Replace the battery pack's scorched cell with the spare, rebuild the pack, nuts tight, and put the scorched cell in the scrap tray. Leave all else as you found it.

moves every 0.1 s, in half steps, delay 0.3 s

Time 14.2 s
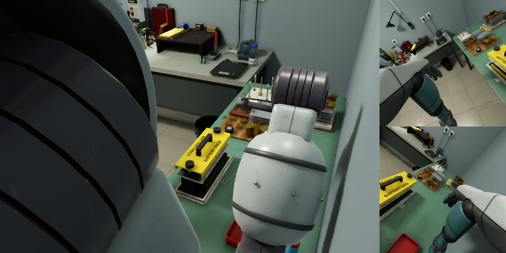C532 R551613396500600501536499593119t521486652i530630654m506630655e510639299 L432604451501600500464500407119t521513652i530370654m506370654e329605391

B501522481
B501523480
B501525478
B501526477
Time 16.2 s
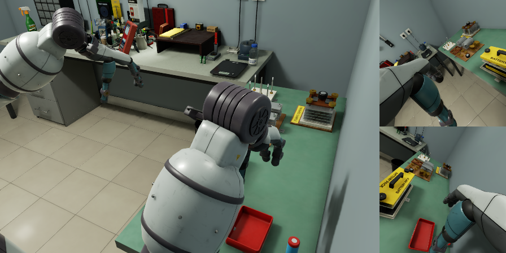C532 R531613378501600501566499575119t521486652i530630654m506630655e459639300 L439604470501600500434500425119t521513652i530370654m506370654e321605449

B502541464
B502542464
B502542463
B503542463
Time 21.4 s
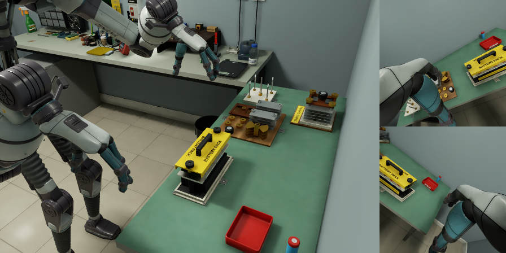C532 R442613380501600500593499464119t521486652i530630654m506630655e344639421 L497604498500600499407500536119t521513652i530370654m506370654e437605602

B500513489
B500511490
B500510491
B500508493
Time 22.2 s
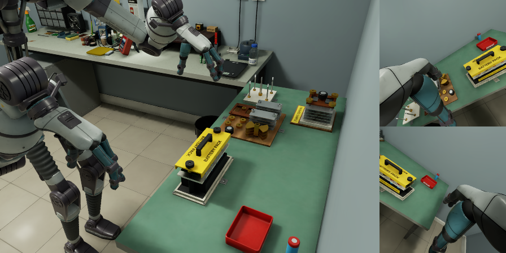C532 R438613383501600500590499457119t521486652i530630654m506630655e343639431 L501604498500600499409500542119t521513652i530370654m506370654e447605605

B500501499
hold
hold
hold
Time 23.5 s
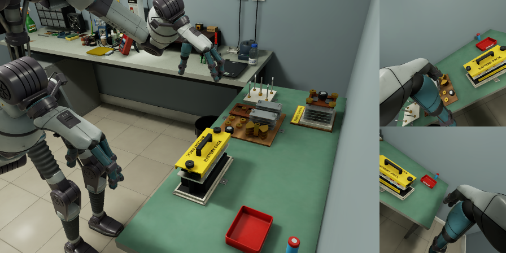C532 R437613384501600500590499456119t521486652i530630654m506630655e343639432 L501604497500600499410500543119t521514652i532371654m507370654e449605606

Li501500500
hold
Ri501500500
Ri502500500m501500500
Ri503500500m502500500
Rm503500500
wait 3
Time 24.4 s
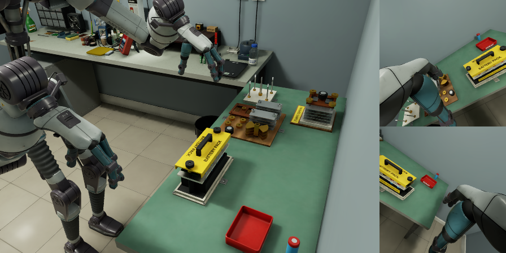C532 R437613384501600500590499456119t521486652i532629654m507630655e343639432 L501604498500600499410500543119t521514652i534371654m509370654e449605606

hold
R514482507t500502501i501495501m500498500e506490473 L499498498t500498501i500505501m500502500
R529460516t500505501i501491501m500494500e518480448 L501496497t500495501i500509501m500506500
R547436523t500509501i500489500m500491500e551472447 Lt500491501i500511500m500509500
R559426528t500511501i500490500m500489500 Lt500489501i500510500m500511500
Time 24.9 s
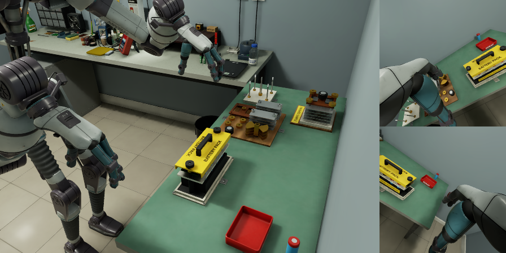C532 R437613384501600500590499456119t521486652i533629654m509630655e343639432 L501604498500600499410500543119t521514652i534371654m509370654e449605606

R568414533t500511501i500490500m500489500e590456451 Lt500489501i500510500m500511500
R567412536i500490500m500489500e584448438 Li500510500m500511500
R565412532i500489500m500489500e590446451 Li500511500m500511500
R565414532t500502498i500489500m500489500e580436438 Lt500498498i500511500m500511500
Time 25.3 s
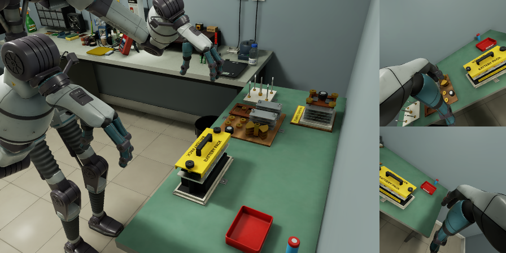C532 R447600389501600499590499456101t521496653i533616655m509619654e352634423 L501603497500600499410500543101t521504653i534384655m509381654e449605605

R568412535t500505499i500489500m500489500e555412399 Lt500495499i500511500m500511500
R566414534t500508499i500489500m500489500e540394375 Lt500492499i500511500m500511500
R565416532502498499500t500510500i500489500m500489500e546392396 Lt500490500i500511500m500511500
R565422532502494499500t500511500i500489500m500489500e553402428 Lt500489500i500511500m500511500
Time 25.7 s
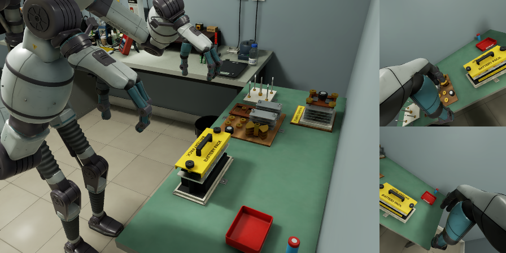C532 R461582396501600499590499456080t522503654i534602655m509605655e370622411 L501603497500600499410500543080t522497654i534398655m509395654e449605605

R562432531501480497500t500511500i500495500m500489500e543410444 Lt500489500i500505500m500511500
R557446529502468499500t500511500i500495500m500495500e526420445 Lt500489500i500505500m500505500
R548456524504462498500t500511500i500497500m500495500e512424444 Lt500489500i500503500m500505500
R544458520504460498500t500511500i500497500m500497500e505424447 Lt500489500i500503500
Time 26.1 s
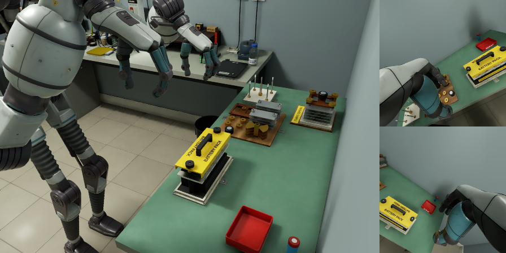C532 R474565403500600499591500459054t522515653i534588655m509591655e380600390 L501603497500600499410500543054t522485653i534412655m509409655e449605605

R541464519504458498500t500503499i500497499m500496499e505432456 Lt500497499i500503499m500503499
R540466521504460498500t501518496i499490498m500489497e508440470 Lt501482496i499510498m500511497
R538474522504462498500t500501500i500500501m500499500e517460488 Lt500499500i500500501m500501500
R537474519504464498500i500502501 Li500498501
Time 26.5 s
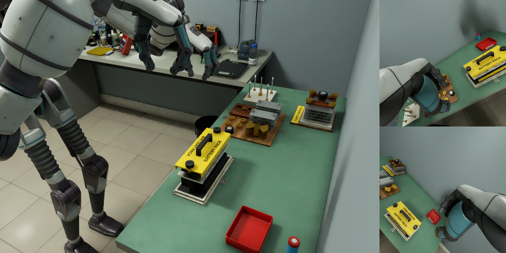C532 R484556408499600498599500484036t522528653i534584655m509585655e384584379 L501603497500600499410500543036t522472653i534416655m509415655e449605605

R528484514504470498500t499495502i501505501m500505502 Lt499505502i500495501
R519488509502478499500 Li500498500
hold
R503496501
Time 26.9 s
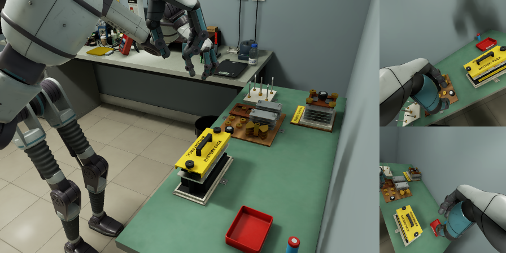C532 R491551412499600500599501510031t522531653i533583655m509583654e388573376 L501604497500600499410500543031t522469653i534417655m509417654e449605605

hold
hold
hold
L499500498
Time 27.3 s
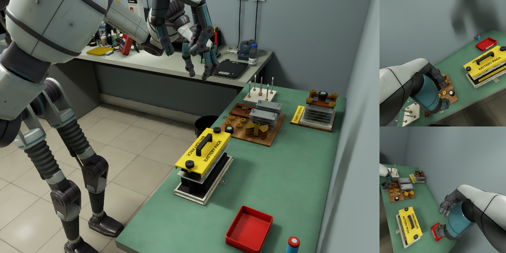C532 R493550413500600500599501517032t521531653i534584655m509584655e390572377 L501604497500600499410500543032t521469653i533416655m509416654e449605605

L500498496500502500500
L500496491500504500500
L500496485500504500500e511492495
L497494479498506501500e514490496
L497492475497508499500e517486494
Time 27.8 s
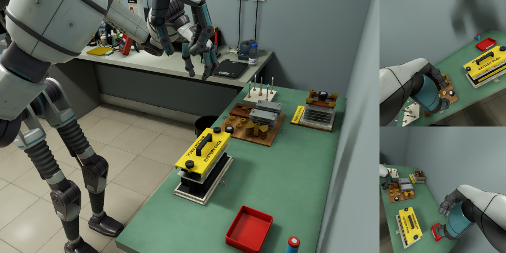C532 R493550413500600500599500517032t521531653i534584655m509584655e390572377 L501603497500600499410500544032t521469653i533416655m509416654e449605605

L496490471497510499500e518486492
L497488469499512498500e523482488
L495484465498514501500e525480487
L493484459498516501500e528476485
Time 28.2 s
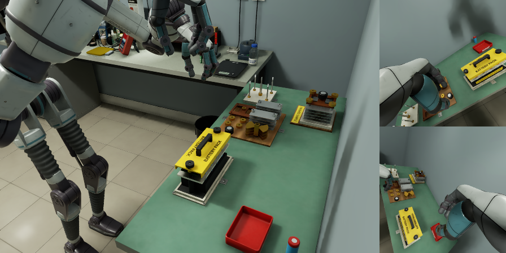C532 R493550413500600500599500517032t521531653i534584655m509584655e390572377 L501602493500600499412501547032t521469653i533416655m509416654e452603604

L494484457497516499500e530474484
L493484455497516499500e530470484
L490482454498518501500e532468483
L490476452498518501500e536462482
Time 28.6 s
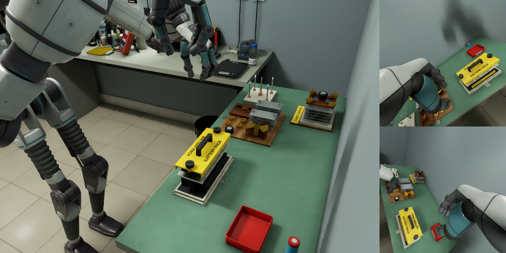C532 R493550413500600500599500517032t521531653i534584655m509584655e391572377 L500599486500600498417501555032t521469653i533416655m509416654e457599601

L487480451498520501500e536460482
L487480451499520498500e537456484
L488478453499520498500e537452484
L488476453500520500500e537450484
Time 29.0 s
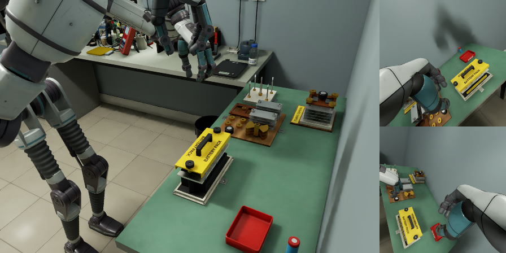C532 R493549413500600500599500517032t521531653i534584655m509584655e391572377 L498596476500600497424502565032t521469653i533416655m509416654e464592597

L487478456499520503500e537448484
L487476456498520501500e535444484
L488478459500518500500e533440485
L490476463500518500500e533434485
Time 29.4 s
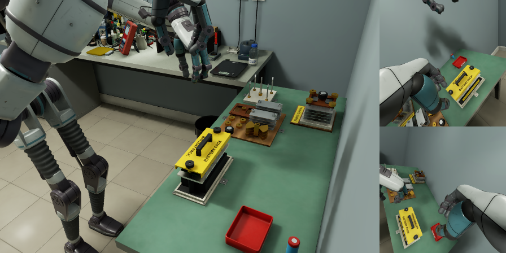C532 R493550413500600500599500517032t521531653i534584655m509584655e391572377 L495592467501600498434502575032t521469653i533416655m509416654e472583593

L491478465501518502500e531432486
L492480468503518501500e529434487
L494476472503516501500e527430488
L496478476503514501500e525428491
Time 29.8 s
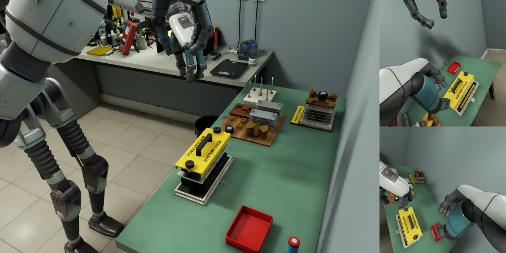C532 R493549413500600500599500517032t521531653i534584655m509584655e391572377 L493587458501600498445502583032t521469653i533416655m509416654e479570590

L499480478501512502500e521426493
L503476481501512502500e519424494
L505476487503510503500e515424495
L507478490503508503500e514426496
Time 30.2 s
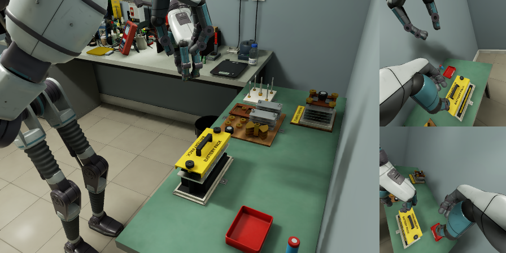C532 R493550413500600500599500517032t521531653i534584655m509584655e391572377 L491583452500600501455499589032t521469653i533416655m509416654e485556587

L511474491503506501500e510424498
L513476494501506502500e507426501
L515472495500506500500e503424503
L520472500e502426504
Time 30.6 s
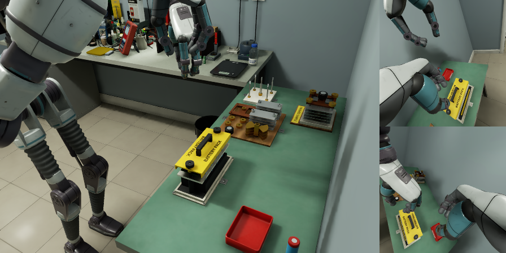C532 R493549413500600500599500517032t521531653i534584655m509584655e391572377 L492578449499600503461497592032t521469653i533416655m509416654e488540585

L521472502e499428503
L521472504501500502500e497432503
L524470505e495434502
L525468506e494436505
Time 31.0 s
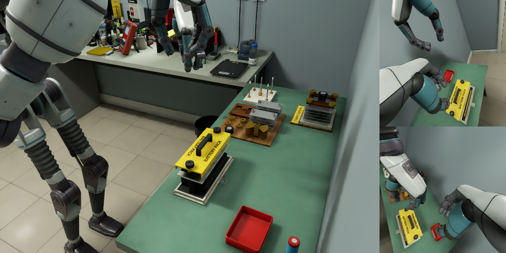C532 R493550413500600500599500517032t521531653i534584655m509584655e390572377 L495573448499600504465496593032t521469653i533416655m509416654e489525585

L526470508500498500500e492438506
L526470510500496500500e490442507
L528466509499496498500e488444508
L526468510497496499500e488448508
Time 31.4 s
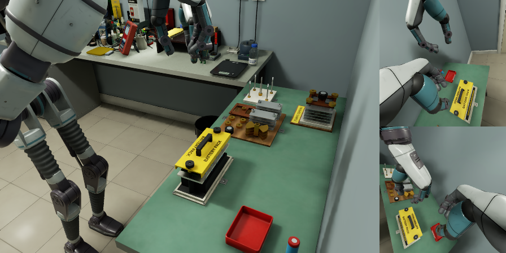C532 R493550413500600500599500517032t521531653i534584655m509584655e391572377 L500567449498600504465495593032t521469653i533416655m509416654e488511586

L525472511497496499500e488454508
L525472511497496499500e487458510
L525470511497496499500e486458508
L523474512497496499500e488464508
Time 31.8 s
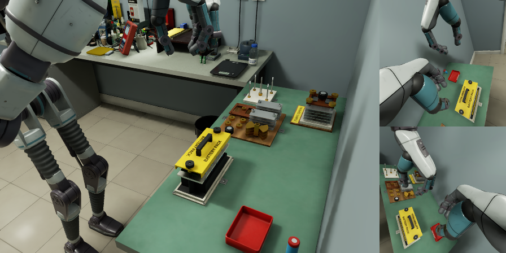C532 R493550413500600500599500517032t521531653i534584655m509584655e390572377 L506561451499600504462496592032t521469653i533416655m509416654e486500588

L520478511497496499500e490470507
L517478508e490472507
L517480508499496498500e491476504
L514482507e492480506
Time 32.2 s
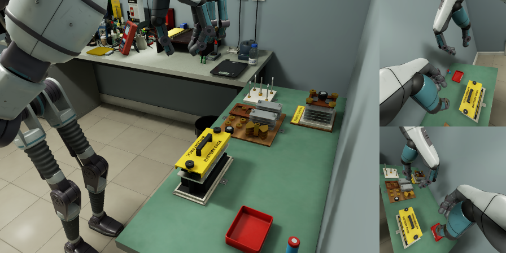C532 R493550413500600500599500517032t521531653i534584655m509584655e390572377 L511555453499600502459498591032t521469653i533416655m509416654e484492589

L511486506e494484505
L509492505498498501500e494488507
L505494502
L503496501
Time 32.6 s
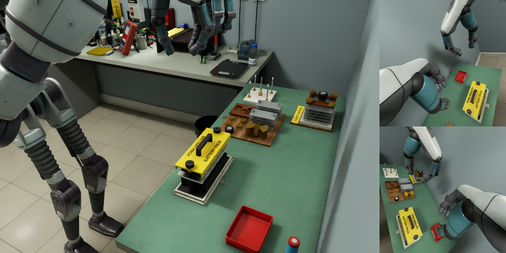C532 R493549413500600500599500517032t521531653i534584655m509584655e390572377 L514551455500600501457499590032t521469653i533416655m509416654e482487591

hold
L500500500
hold
hold
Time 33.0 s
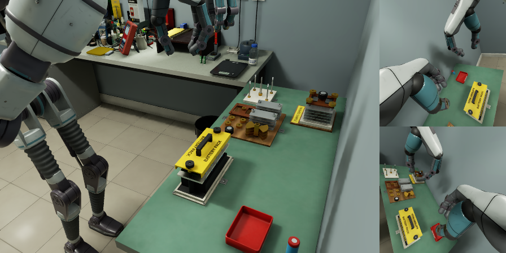C532 R493549413500600500599500517032t521531653i534584655m509584655e390572377 L515550456500600500457500590032t521469653i533416655m509416654e481485591

R500504500 L500504500
R502516499e501514497 L500516500e512534503
R502528499501500502500e504526494 L502530499501500502500e524568505
R502542499e509542491 L503544501e533592505
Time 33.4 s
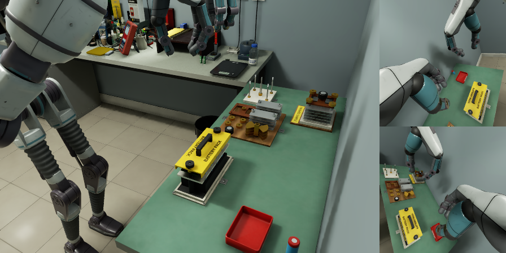C532 R493550413500600500599500517032t521531653i534584655m509584655e390572377 L515550456500600500457500590032t521469653i533416655m509416654e481485591

R504540500e516548491 L506542499e531596506
R503546501e516556491 L503546501e530602504
R500552500e514560492 L498554501e529608502
R497552499500500500500e511558491 L498550501500500500500e527604501
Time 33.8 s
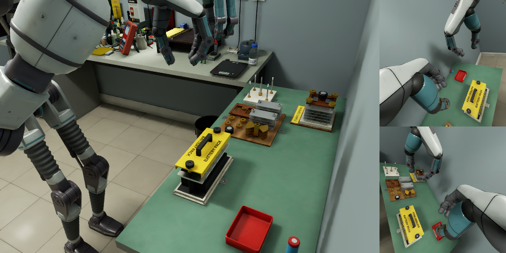C532 R493556412499600500599501517032t521531653i534584655m509584655e391577376 L516556455499600500456499590032t521469653i533416655m509416654e485497592

R498546501e514554492 L498546501e522592499
R500544500e514552492 L500544500e519584498
R500540500e515550493 L500540500e516578497
R500540500e513550494 L500542500e515578495
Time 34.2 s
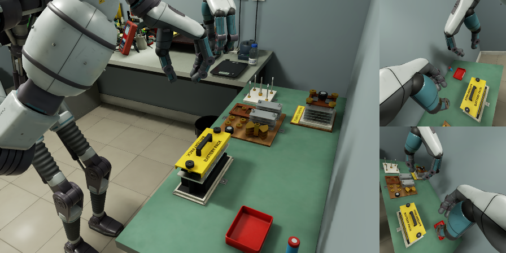C532 R493568413499600500599501517032t521531653i534584655m509584655e393589374 L515567455499600500457499590032t521469653i533416655m509416654e491518593

R500540500e511550495 L500542500e514574496
R500540500e511546495 L500540500e511570495
R498542501e507548497 L498542501e511570495
R498540501e507544497 L498540501e511566495
